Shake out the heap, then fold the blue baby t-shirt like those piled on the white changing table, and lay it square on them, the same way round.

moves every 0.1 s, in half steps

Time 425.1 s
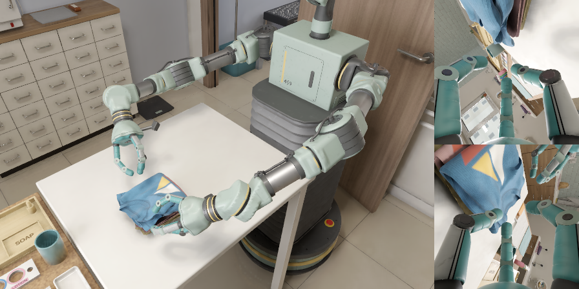C540 R437675426530555422460433437031t500485646i534520646m487508646e464652527 L459679380415551510551586496031t500516646i534481647m487492647e570627406

R531494493498484514500 L499484510460524498500
R531494493496482513500 L498484511460524498500
R532494492495482514500 L496486513459524497500
R532496492495482514500 L495486511458524499500
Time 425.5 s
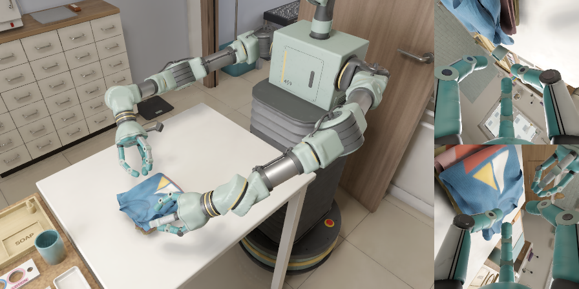C540 R442674424533556424471429435031t500485646i534520646m487508646e464651526 L458677381416554510549582469031t500516646i534481647m487492647e569625407

R534496490495482514500 L495486511458524499500
R534496490496482513500 L495486511458524499500
R534496490496482513500 L496486513459524497500
R531496490496484513500 L496486513459524497500
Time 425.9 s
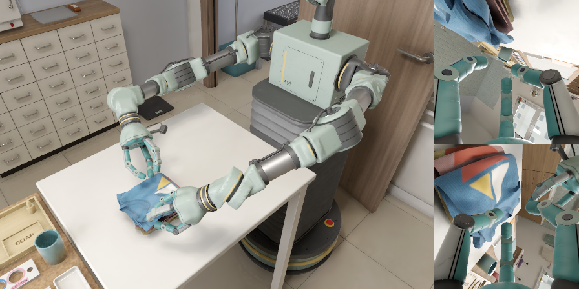C540 R446674422536557426484426435031t500485646i534520646m487508646e465651524 L457675383418556508543571444031t500516646i534481647m487492647e568622408

R531496490496484513500 L496488513459522497500
R531496490496484513500 L493488513459524500500
R529496492496484513500 L492490514459524500500
R527496492495484511500 L493490513459524500500
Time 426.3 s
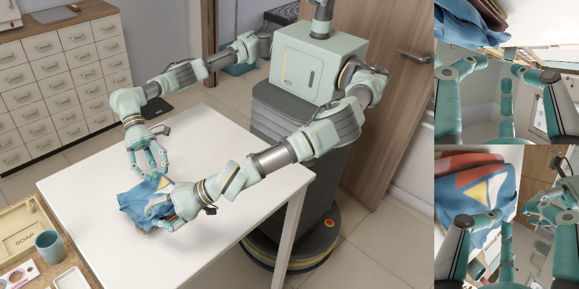C540 R451674420539559429495424435031t500485646i534520646m487508646e466650521 L456674384419558506534555424031t500516646i534481647m487492647e567620409

R527496492495484511500 L493490513460522498500
R527496492495486511500 L493490513460522498500
R527498492495486511500 L492490514460524498500
R525498494495486511500 L492490514460524498500
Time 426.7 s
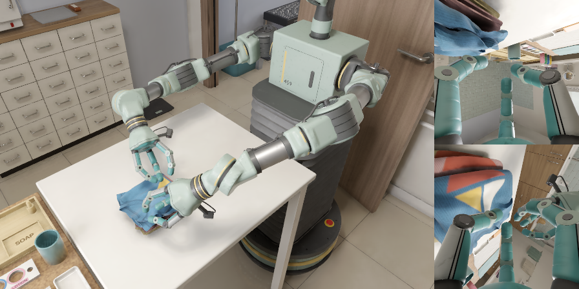C540 R454674418541559430505423437031t500485646i534520646m487508646e467650519 L454673386419559503525538411031t500516646i534481647m487492647e566619410

R524498495496486510500 L492490514463526498500
R522496494496488510500 L492492514463526498500
R522496494495488509500 L491492513465526500500
R522498494495488509500 L491494513465524500500
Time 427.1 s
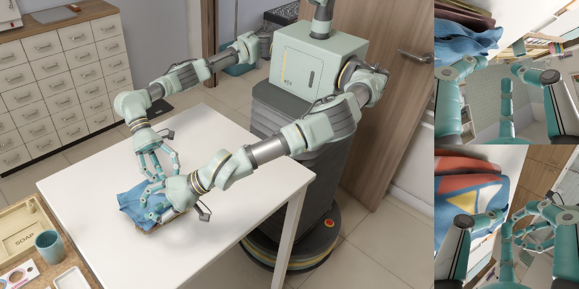C540 R458674417542560432514422439031t500485646i534520646m487508646e468649517 L453672387420560502511518402031t500516646i534481647m487492647e564618411

R522498494495488509500 L491492513466524498500
R521498495496488510500 L489492515466524498500
R521498495497488509500 L489492515466526498500
R520498497496488507500 L489494515467526500500
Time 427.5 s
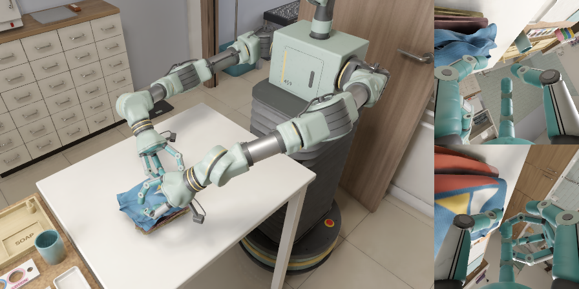C540 R461674415544561434523421443031t500485646i534520646m487508646e469648516 L450671390420561501495496400031t500516646i534481647m487492647e563619412

R521498495496490507500 L488494513467524500500
R520498494495490509500 L488494513469524498500
R518498495495490509500 L488494516469524498500
R517498497496490507500 L489494515469524498500
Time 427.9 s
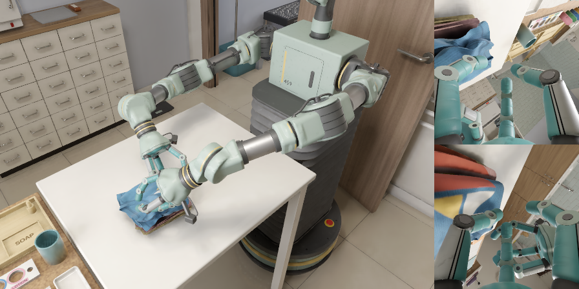C540 R464674413545561435530421447031t500485646i534520646m487508646e470648514 L448671391421561502481478404031t500516646i534481647m487492647e560620414

R517498497496490507500 L488496516469524498500
R518498495496490507500 L489496515469522498500
L492496512479516499500
hold
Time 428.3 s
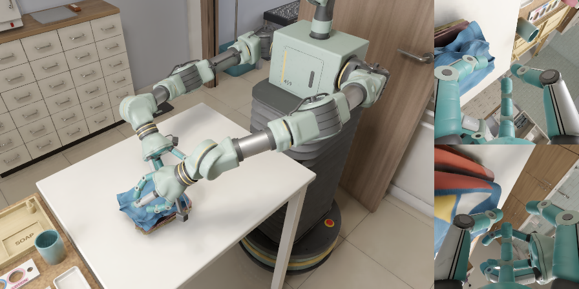C540 R466675412547562437536421450031t500485646i534520646m487508646e471648512 L445670393421562501469462413031t500516646i534481647m487492647e558620415

hold
L504496504499500501500
hold
hold
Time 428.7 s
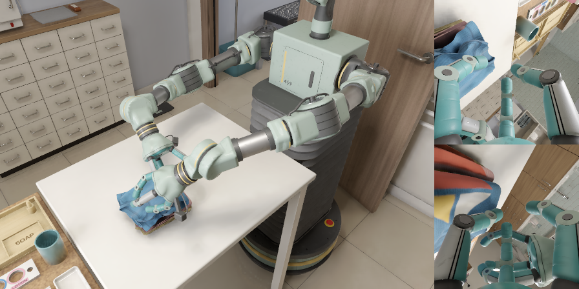C540 R466675412547562437537421450031t500485646i534520646m487508646e472648512 L445670393421561501468461414031t500516646i534481647m487492647e558621415

hold
hold
hold
R503498503
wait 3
R504502504 L502502504
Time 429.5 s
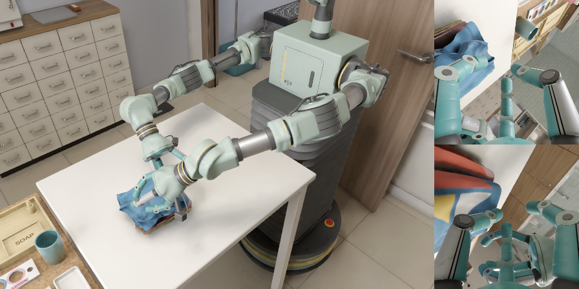C540 R466675412547562437537421450031t500485646i534520646m487508646e472647512 L445670393421561501468461414031t500516646i534481647m487492647e558620415

R504506504 L502506504
R504512504 L502512504
R503516503 L503514506
R506520503 L503520506
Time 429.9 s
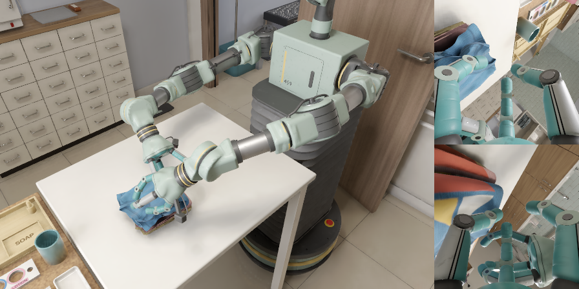C540 R466676412547562437537421450031t500485646i534520646m487508646e472649512 L445672393421561501468461414031t500516646i534481647m487492647e558622415

R506524503 L502524507
R506526503 L503526506
R506526503 L502526507
R506524503 L502522507
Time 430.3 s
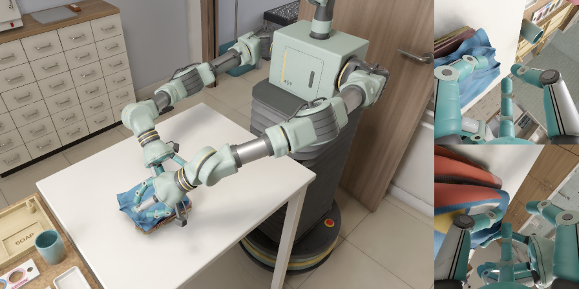C540 R466681412547562437537421450031t500485646i534520646m487508646e472651512 L445677394421561501468461414031t500516646i534481647m487492647e558625415

R507520501 L502520507
R506516503 L503516506
R504512501 L502512504
hold
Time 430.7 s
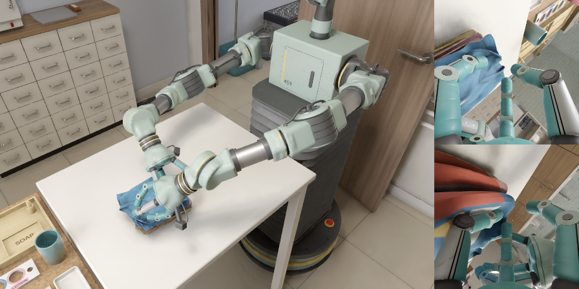C540 R467685412547562437537421450030t500485646i534520646m487508646e473653511 L445680394421561501468461414031t500516646i534481647m487492647e557627415

hold
R504500504
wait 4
L504498504
hold
L503500503
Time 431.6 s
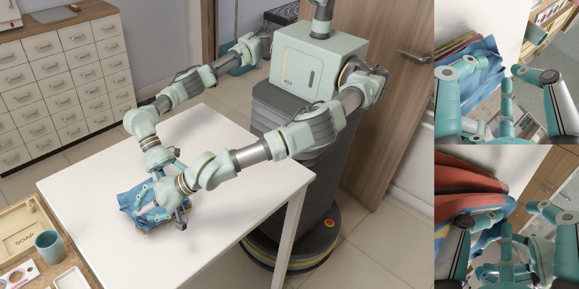C540 R467685411546562437537421450030t500486646i534520646m487508646e473653511 L445681394421561501468461414030t500516646i534481647m487492647e557627415

R503500503 L501502501
R503502503 L501504501
L501504501
R504502504 L500502500i501499500
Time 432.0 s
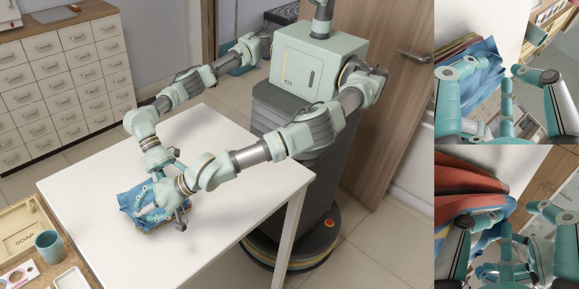C540 R467686411546562437537421450030t500486646i534520646m487508646e473653511 L444681394421561501468461414030t500516646i533481647m487492647e557628415

L497502500
L497502500
R504500504 L496500499500498500500
L496500499499496501500
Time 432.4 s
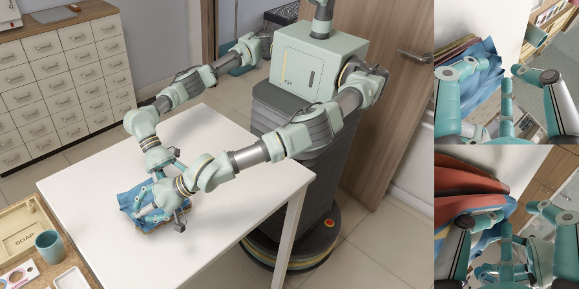C540 R467686412546562437537421450029t500487646i534520646m487508646e473653511 L444682393421562501468461413029t500516646i532481646m487492647e555629416

R507500504 L493500499
R506500505 L493500499500494503500
R507500507 L493500499500494503500
R507498507 L493500499500492503500
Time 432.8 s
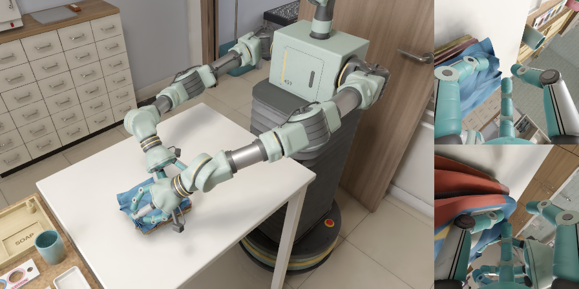C540 R467686412546562437537421450029t500487646i534520646m487508646e473654512 L442682392421561498471461413030t500516646i532481646m487492647e554630418

R507498507 L493500499
L494500500499494501500
R506500505 L494500500499494501500
L496500502
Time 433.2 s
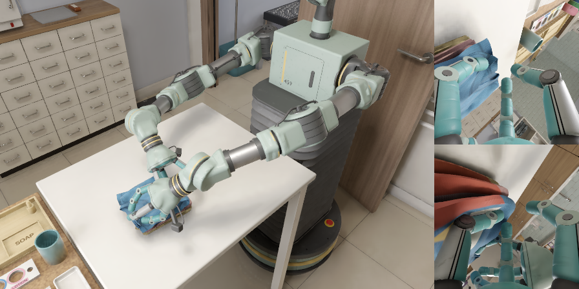C540 R468686412546562437537421450029t500487646i534520646m487508646e472654513 L441682392421561496474461412030t500516646i532480646m487492647e552630419

R506500505 L496500502500496503500
L497500503
L500500503500498503500
hold
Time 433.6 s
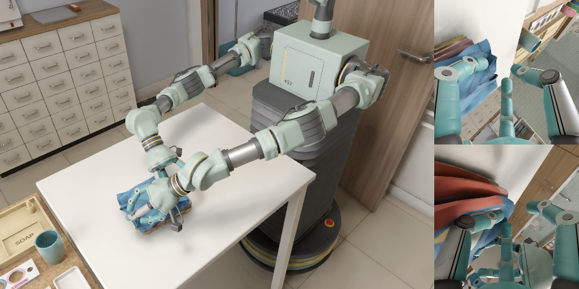C540 R468686413546562437537421450029t500487646i534520646m487508646e472655513 L440682391421561495476461411030t500516646i532480646m487492647e552630420

L502502504
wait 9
R503496503 L502498504
R503486503 L502488504
R503474503 L503476503
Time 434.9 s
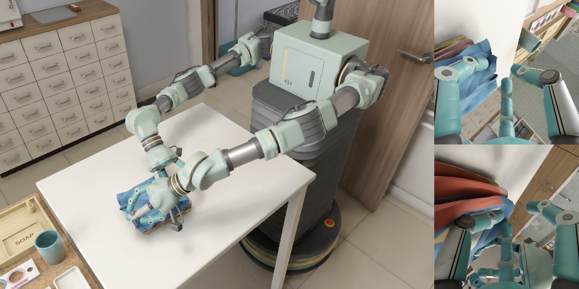C540 R468686413546562437537421450029t500487646i534520646m487508646e472655513 L440681391421561495476461411030t500516646i533480646m487492647e552630420

R503464503 L503466503
R504460504 L504460501
R504462504 L507462501
R503466506 L510468501
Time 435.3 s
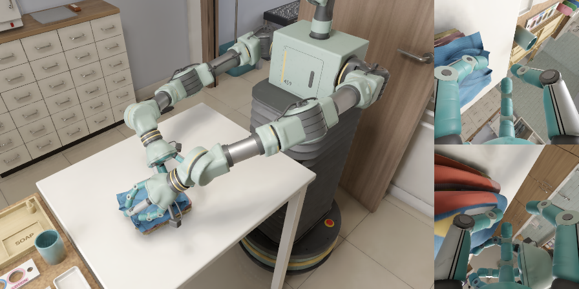C540 R468680413546562437537421450030t500485646i534520646m487508646e471652514 L440676391420560494476461411031t500516646i534480647m487492647e552627420

R497472506500504500500 L511472500
R493474507501506501500 L513476498
R483476509504512501500 L518478495500502500500
R476476514507518504500 L522480494
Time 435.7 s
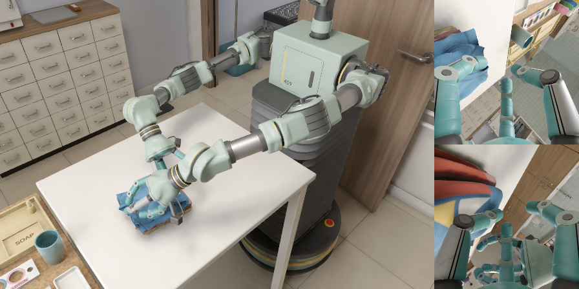C540 R467676413544562436535422449030t500485646i534520646m487508646e470650515 L441673390420560495476461411031t500516646i534480647m487492647e554624419

R468478517509524505500 L528480491499504501500
R461478518510530507500 L532482489499504501500
R453482519510534507500 L535484486500506500500
R451484517513536507500 L539486485500506500500
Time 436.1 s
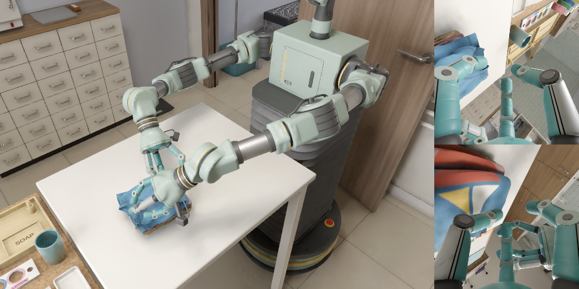C540 R460673416532567433529426439031t500485646i534520646m487508646e467648520 L445670388420560496474460412031t500516646i534480647m487492647e558622415

R451488514513536507500 L538488486500506500500
R454490509511534505500 L538490486500506500500
R455494504510532504500 L536492487500506500500
R458496501510530504500 L535494489500508500500
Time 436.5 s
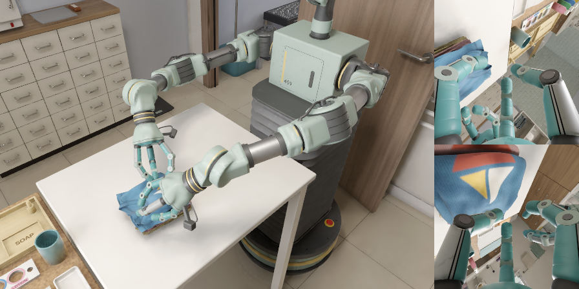C540 R451672417517573433518431430031t500485646i534520646m487508646e465645522 L451669385420560499471460413031t500516646i534480647m487492647e564621411

R459498497511528502500 L534494490499508501500
R462498494511528502500 L532494492499508501500
R462498494510526501500 L532496492499508501500
R463496493509526503500 L530496495500508500500
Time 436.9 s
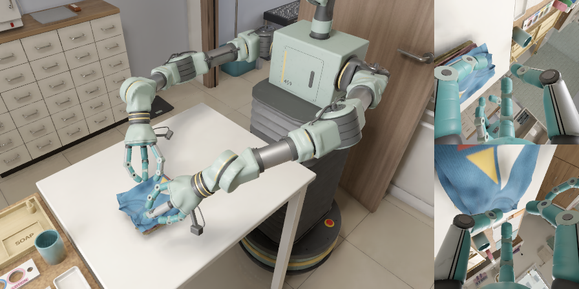C540 R443673417506577436507436423031t500485646i534520646m487508646e467641519 L456668383420560502468460414031t500516646i534480647m487492647e569621407

R466498493507522501500 L527496495501508501500
R470498491507522501500 L525496496501508501500
R473498491506518500500 L523496496
R476498491506518500500 L521498498500506500500
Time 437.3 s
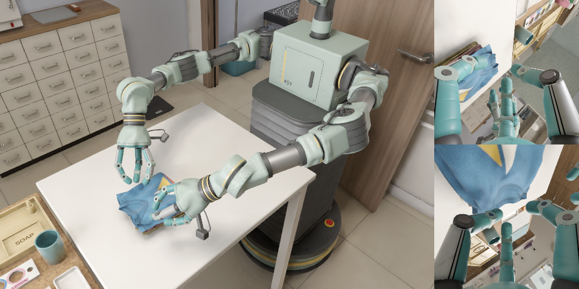C540 R437673415498580439497439420031t500485646i534520646m487508646e469638514 L460668381420559506464460416031t500516646i534480647m487492647e572622405

R479498494506514500500 L518498498500506500500
R481498494504514501500 L517498499
R484500496504512501500 L516496501499504501500
R487500496503512500500 L513496501499504501500
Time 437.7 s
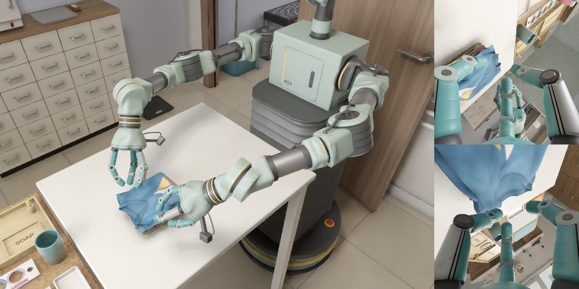C540 R433673413493581442490442419031t500485646i534520646m487508646e474635508 L462668380420559508462460417031t500516646i534480647m487492647e574623404

R492498500503508500500 L510496501
hold
hold
hold
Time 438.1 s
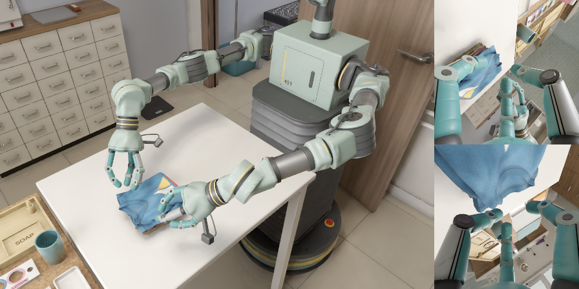C540 R431673412492582444487443419031t500485646i534520646m487508646e478632503 L463668380420559509461459417031t500516646i534480647m487492647e575623403

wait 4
R506498508 L502496504
hold
hold
R506502505
R509508503
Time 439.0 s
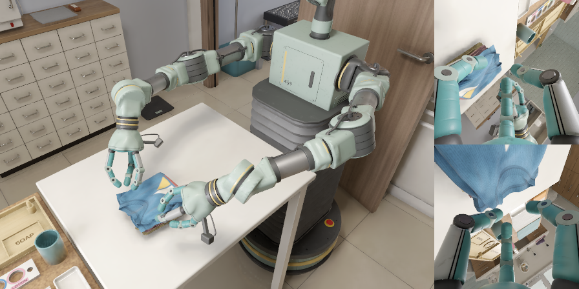C540 R431673412492582444488443419031t500485646i534520646m487508646e478632503 L463668380420559509461459417031t500516646i534480647m487492647e575623403

R511514497
R513520495
R511528497
R511532500e534508469
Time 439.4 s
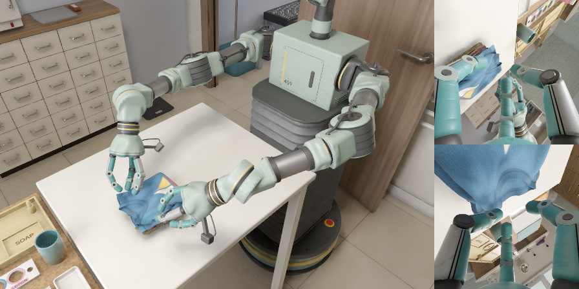C540 R432677410492582443488443419031t500485646i534520646m487508646e482633499 L463668380420559509461459417031t500516646i534480647m487492647e575623403

R510532504e521514481
R509530505e508520491
R507524510
R506518511
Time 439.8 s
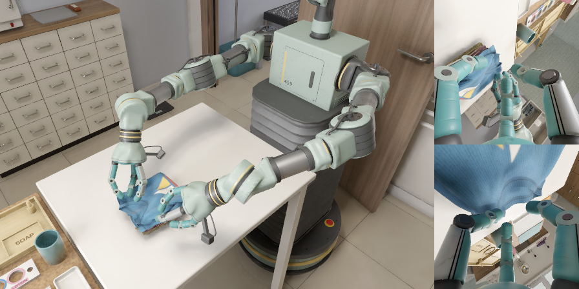C540 R432682409492582443487443419031t500485646i534520646m487508646e484635497 L463668380420559509461459417031t500516646i534480647m487492647e575623403

R506508511
hold
hold
hold
R507498510
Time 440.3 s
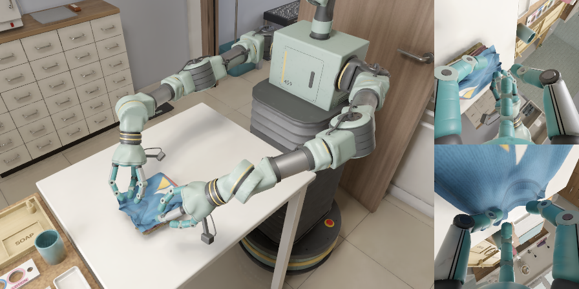C540 R432684409492582444488443419031t500485646i534520646m487508646e484636497 L463668380420559509461459417031t500516646i534480647m487492647e575623403

hold
R506498511
Re495506506
R503496514
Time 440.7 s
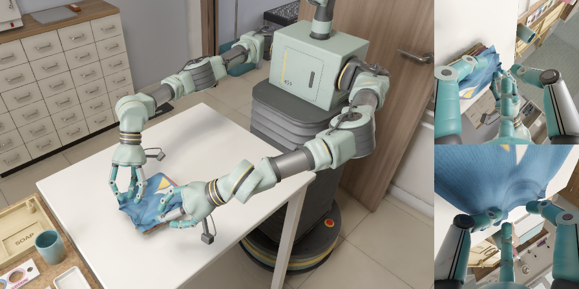C540 R432684409492582443488443419031t500485646i534520646m487508646e484636497 L463668380420559509461460417031t500516646i534480647m487492647e575623403

R503498517
R501498520
R501500520
R499498521
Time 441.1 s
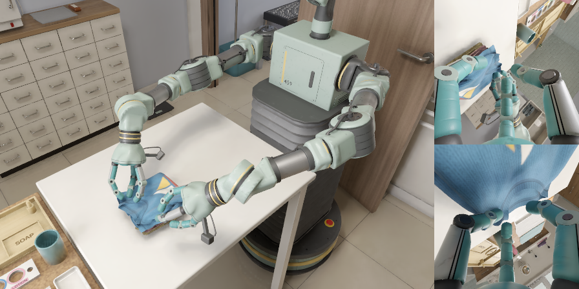C540 R431684411492582444488443419031t500485646i534520646m487508646e480638501 L463668380420559509461459417031t500516646i534480647m487492647e575623403

R499498518
R499498518
R501500517
hold
